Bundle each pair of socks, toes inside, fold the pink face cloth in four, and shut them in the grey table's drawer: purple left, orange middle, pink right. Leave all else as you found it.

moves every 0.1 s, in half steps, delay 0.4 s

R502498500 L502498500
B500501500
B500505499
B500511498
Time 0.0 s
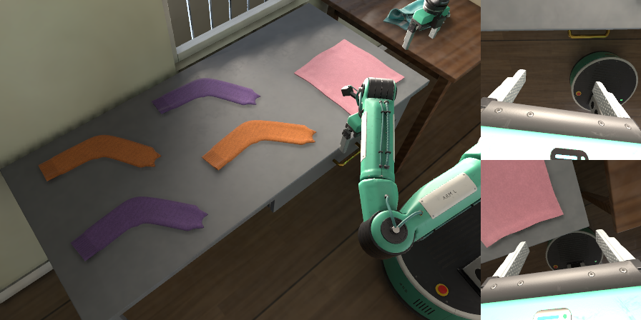C555 R650725533500600500588500548110e741682549 L585738434501600500588499547110e578703343

B500517497
B501522497
R502498498 L502498498 B501527496
B501533494
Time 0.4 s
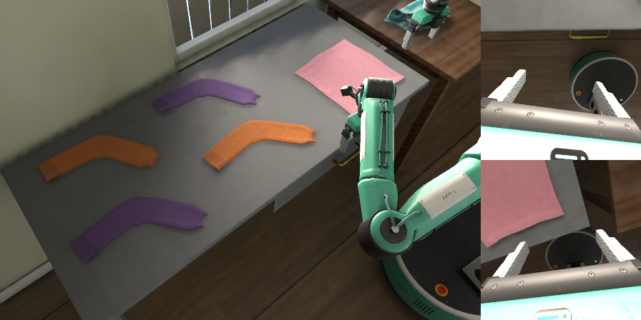C555 R649725532500600500588500548110e739682548 L583738434501600500588499547110e576703343

B501538493
B501542493
B501546493
B501551492
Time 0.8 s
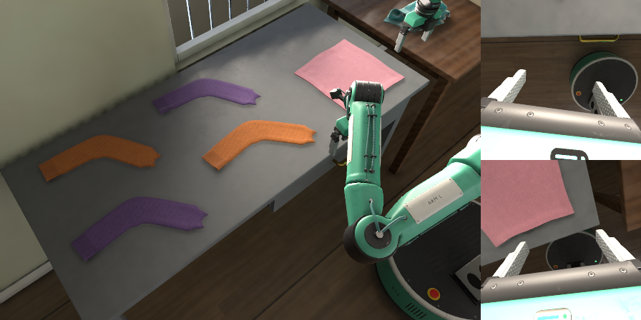C555 R640725528500600500589500547110e731682543 L573738430501600500589499546110e565704339

B502555491
B502559490
B502563490
B502566490
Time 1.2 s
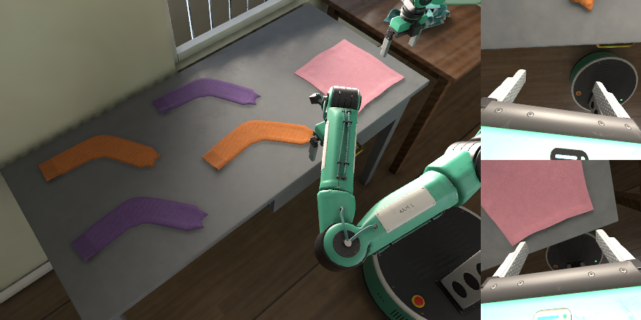C555 R625725521500600500590500545110e716682534 L556738425501600500590499544110e546704334

B502568489
B502570488
B502572488
B502573488
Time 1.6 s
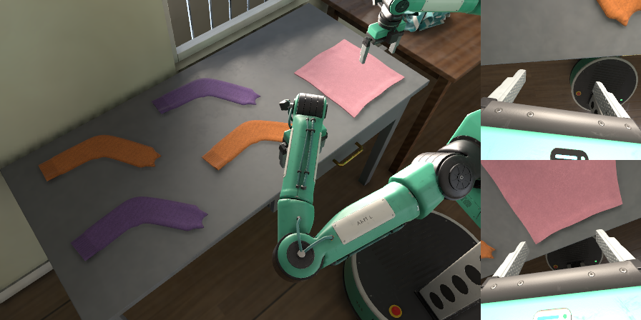C555 R605725512500600500591500542110e696682523 L533738418501600500591499541110e520703328

B502575488
B502576488
B503576488
B503575488
